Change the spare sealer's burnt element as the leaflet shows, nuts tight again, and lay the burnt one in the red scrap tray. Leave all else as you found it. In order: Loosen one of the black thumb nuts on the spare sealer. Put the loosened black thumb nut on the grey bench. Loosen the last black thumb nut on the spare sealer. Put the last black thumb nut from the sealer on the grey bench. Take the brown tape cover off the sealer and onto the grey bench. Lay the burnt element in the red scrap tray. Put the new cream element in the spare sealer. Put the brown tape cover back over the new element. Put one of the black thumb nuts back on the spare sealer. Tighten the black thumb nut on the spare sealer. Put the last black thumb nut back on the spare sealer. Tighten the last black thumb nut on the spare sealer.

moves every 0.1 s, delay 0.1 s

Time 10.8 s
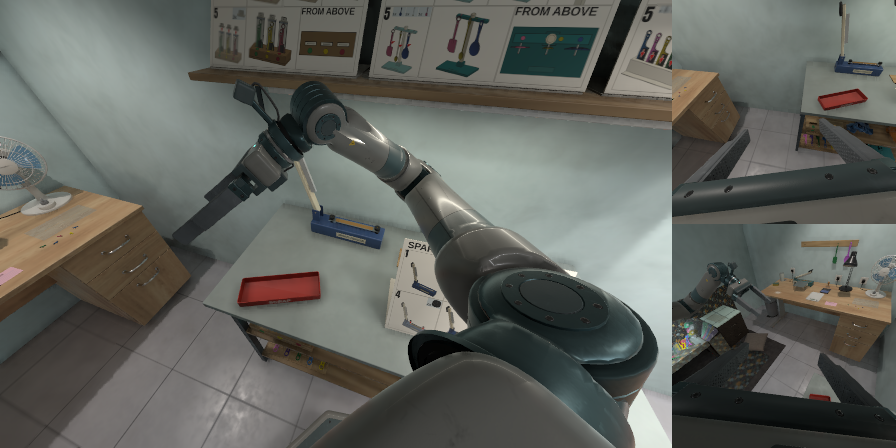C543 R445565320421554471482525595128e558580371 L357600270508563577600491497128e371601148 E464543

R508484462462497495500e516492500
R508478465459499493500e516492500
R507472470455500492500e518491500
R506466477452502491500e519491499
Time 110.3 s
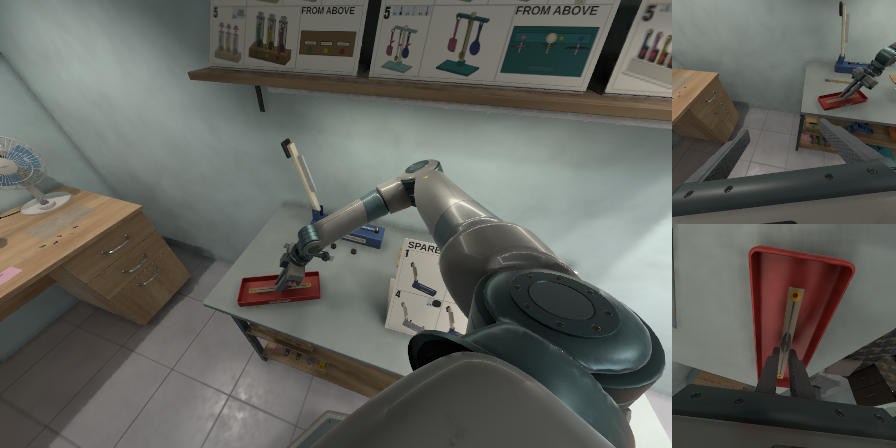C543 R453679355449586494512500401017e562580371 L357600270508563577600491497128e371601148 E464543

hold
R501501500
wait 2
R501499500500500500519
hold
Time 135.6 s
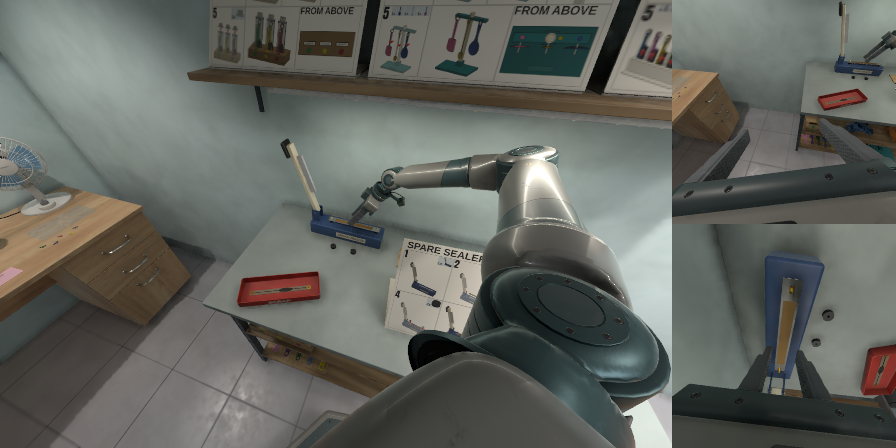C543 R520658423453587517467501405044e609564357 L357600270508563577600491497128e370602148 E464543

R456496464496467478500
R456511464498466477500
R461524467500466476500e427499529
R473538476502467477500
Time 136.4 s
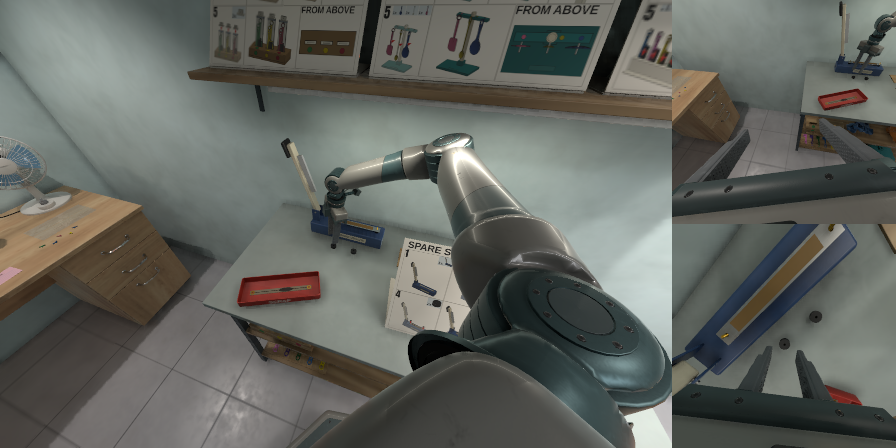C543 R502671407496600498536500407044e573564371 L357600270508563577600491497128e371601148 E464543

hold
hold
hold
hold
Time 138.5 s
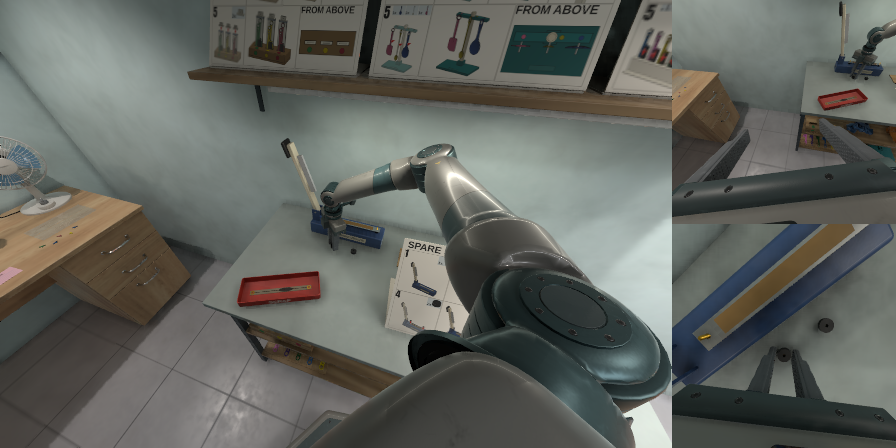C543 R502682407500600500543500410024e567570372 L357600270508563577600491497128e371601148 E464543

R500499499500500500490e495498501
R501499499500500500490
R501499500
hold
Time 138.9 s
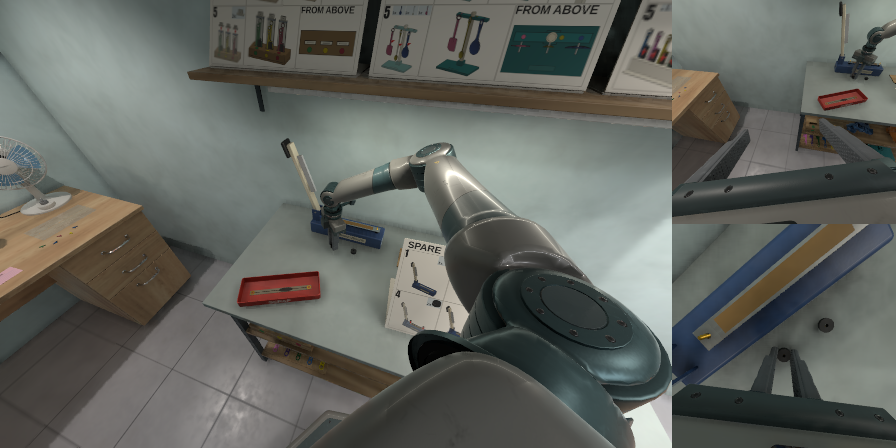C543 R502682407500600500543500410024e566570372 L357600270508563577600491497128e371601148 E464543

hold
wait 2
R501488499500493500500
R501476499500484500500
R501461500501468500500
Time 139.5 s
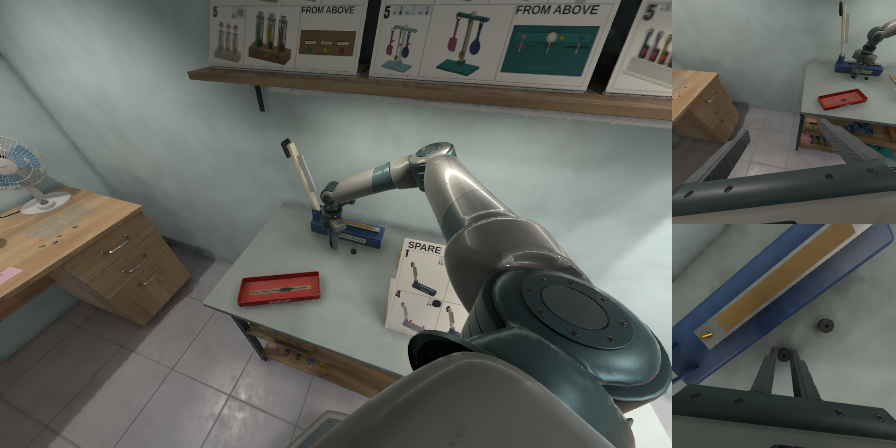C543 R502681407500600500546500411024e566569372 L357600270508563577600491497128e371601148 E464543

R500452500501454500500e510475501
R500447503501443500500e511474500
R500447509500439500500e508476500
R501456520500439500500e500482501
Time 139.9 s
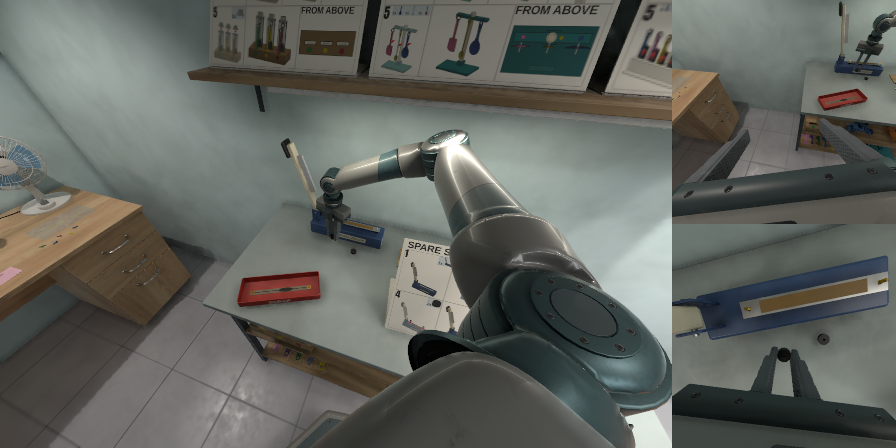C543 R502666408500600502583501444024e571562372 L357600270508563577600491497128e371601148 E464543

R501467531500441500500
R501479540501443500500
R501490544501445500500
R501496541501450501500
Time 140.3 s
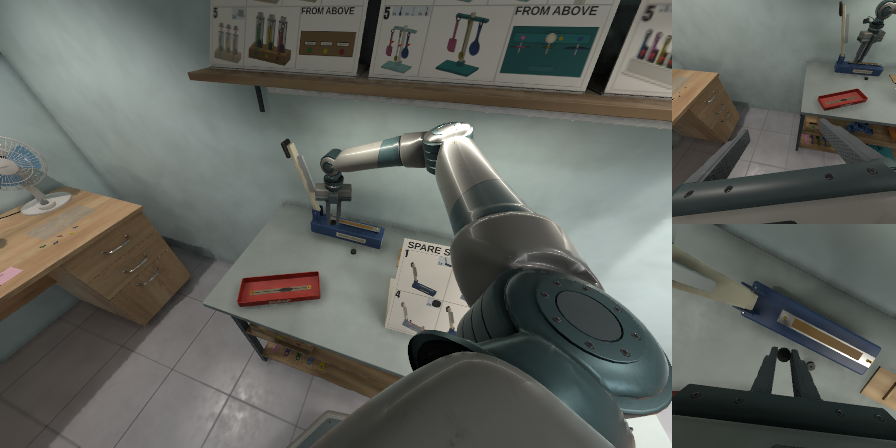C543 R502656418499600501600501506024e570558372 L357600270508563577600491497128e371601148 E464543

R501499535501458501500
R501499525501470501500
hold
hold
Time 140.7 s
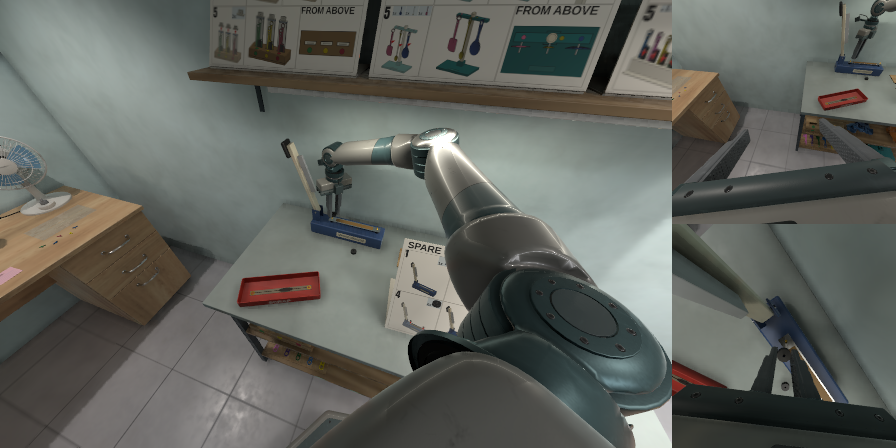C543 R502656428497600500587502549024e564561373 L357600270508563577600491497128e371601148 E464543

R501499501501498500500
hold
hold
hold
hold
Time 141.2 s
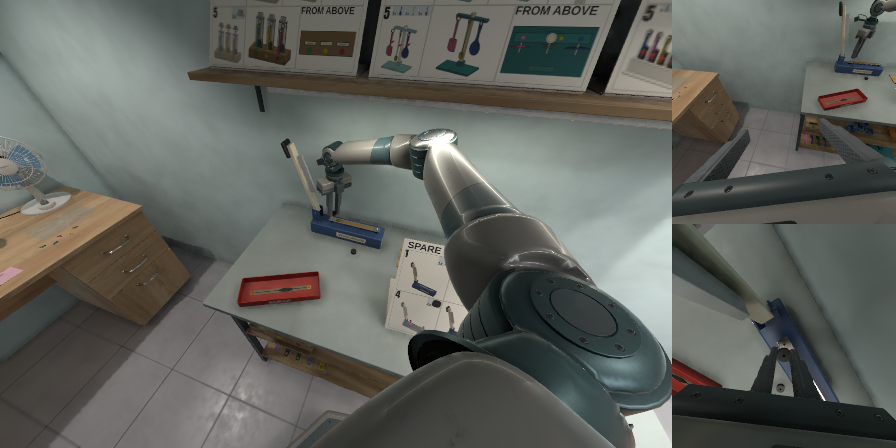C543 R502656429497600501586502552024e563561373 L357600270508563577600491497128e371601148 E464543

hold
R498502502e490501501
R496505505e485502501
R495508506
R497509505
R498507503
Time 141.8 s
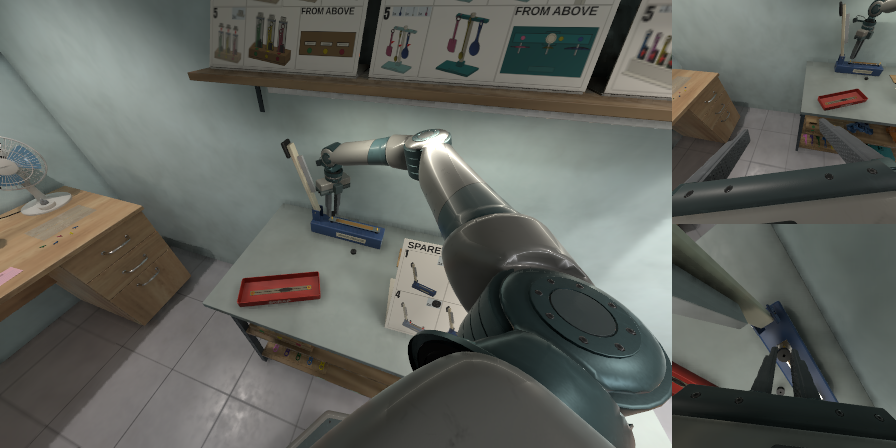C543 R501658431498600501586502552024e561562373 L357600270508563577600491497128e371601148 E464543

hold
hold
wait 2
R501501499500499500500
R502504500
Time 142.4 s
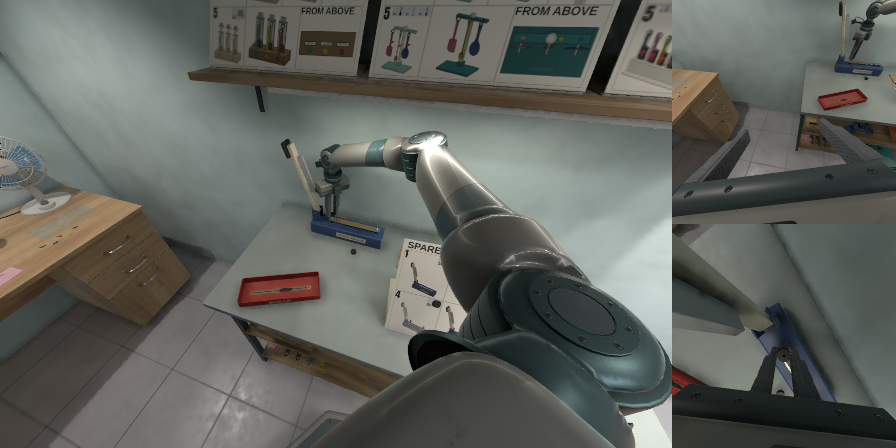C543 R501659432497600501586502552024e559563373 L357600270508563577600491497128e371602148 E464543

R501507500
R501509500
R501507499
hold
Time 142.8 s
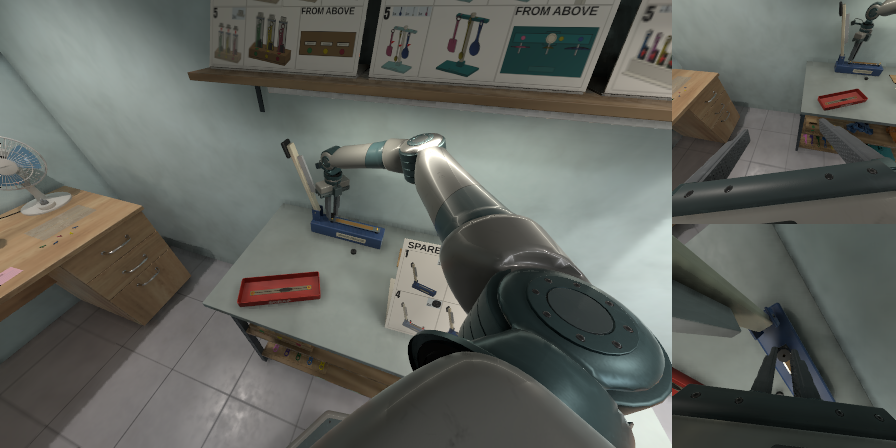C543 R501661432498600501585502552024e558565373 L357600270508563577600491497128e371602148 E464543

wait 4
R502500500
hold
hold
R502500500500523500500
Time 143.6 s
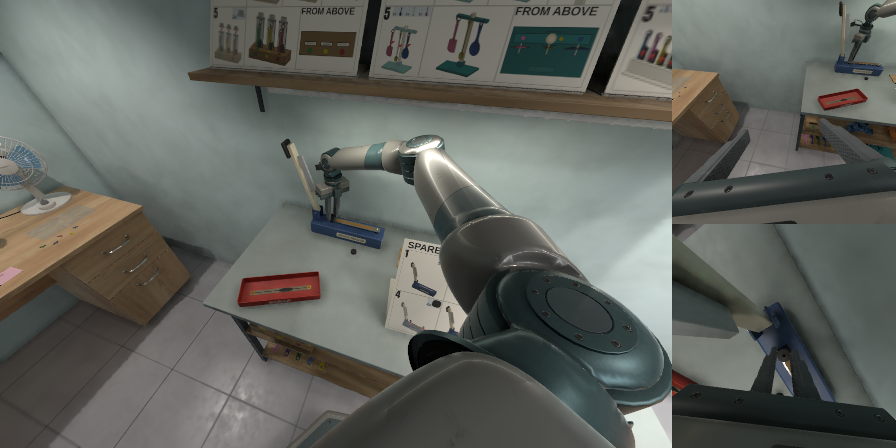C543 R501662432498600501585501552024e558565373 L357600270508563577600491497128e371602148 E464543

R502500500499546500500
R502500500499566501500e496499501
R502500500498573501500
R502500500499575501500
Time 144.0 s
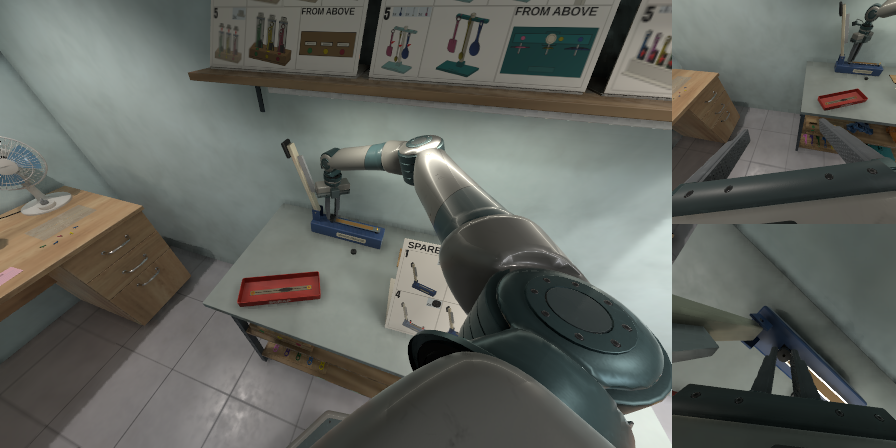C543 R501662432498600501596502527024e558565373 L357600270508563577600491497128e371602148 E464543

R502500500499576501500e496497500
R502500500499576501500
R502500500499576502500
R502500500499576502500e496496501
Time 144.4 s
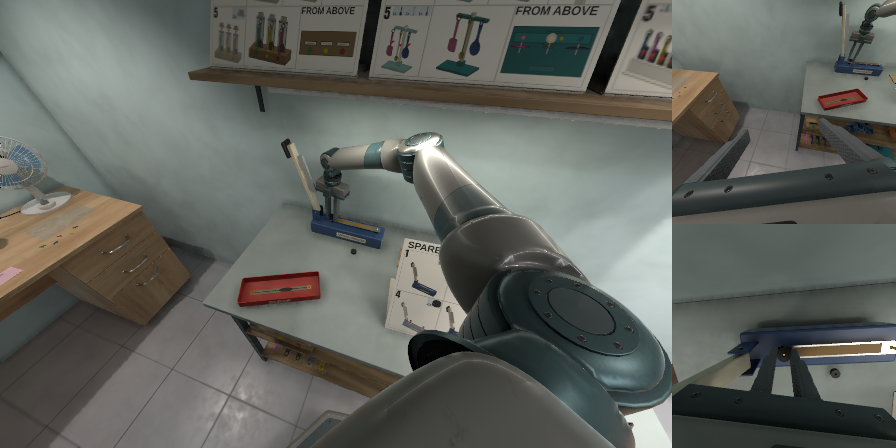C543 R501662432498600501579502439024e557564374 L357600270508563577600491497128e371601148 E464543

R502500500499575501500
R502500500498575501500
R502500500498576501500e495498500
R502500500498576501500
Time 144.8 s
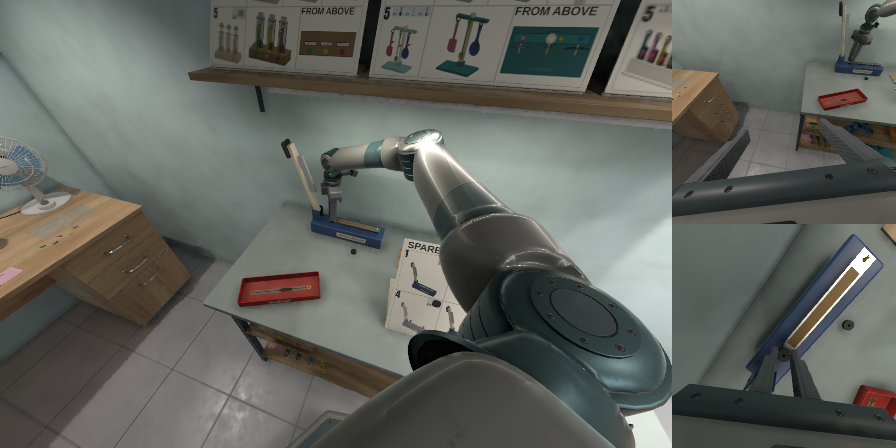C543 R501662432498600502509502400024e557562374 L357600270508563577600491497128e371602148 E464543

R502500500498576501500e492496501
R502500500498576501500
R502500500498576501500
R502500500498576501500e493497500
